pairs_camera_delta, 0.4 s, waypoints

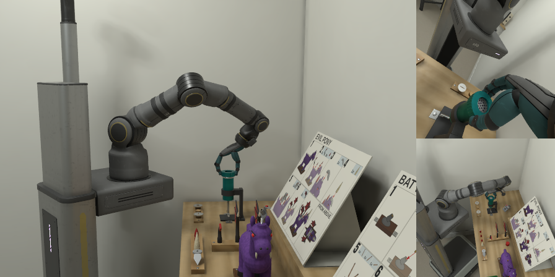R 74 123 1586, 1 99 15, -97 -3 23, 44, tips 13 11 104, 20 67 105, 6 67 105. Base. Camera 540, 0 -99 -15

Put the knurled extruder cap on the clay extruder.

position x=+0 y=+1 z=+0 rotation rx=+0.5 ry=+55.9 rz=+8.4 grip=-15 thumb thumb_x=+1 thumb_y=+22 thumb_z=-4 index index_x=-1 index_y=-9 index_z=-1 middle middle_x=+0 middle_y=-10 middle_z=-2 | base forward=+0 left=+0 turn_left=+0.0
